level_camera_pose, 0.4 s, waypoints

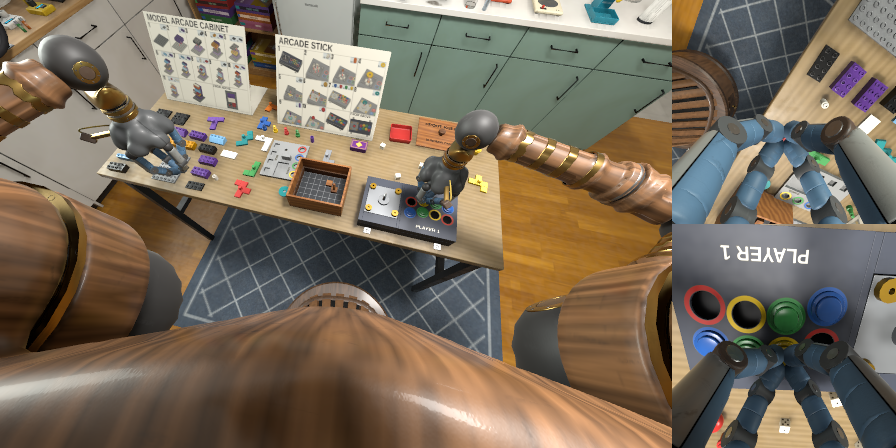R 307 642 386, 0 100 0, -55 0 83, 5, tips 0 -12 179, 12 0 178, 0 13 178, -11 0 178. L -459 533 422, 0 100 0, -89 0 45, 5, tips 0 12 178, 13 0 177, 0 -12 178, -11 0 178. Base. Camera 1522, 1 91 41, 100 -1 0
R577661347500600500445500583005t500500500i500500500m500500500r500500500 L385633356500600500411500545005t500500500i500500500m500500500r500500500 B500500500

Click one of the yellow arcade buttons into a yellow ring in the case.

R577662347500600500445500583000t500504498i495500498m500495498r505500498 L385633356500600500411500545000t500498499i498500500m500503499r503500498
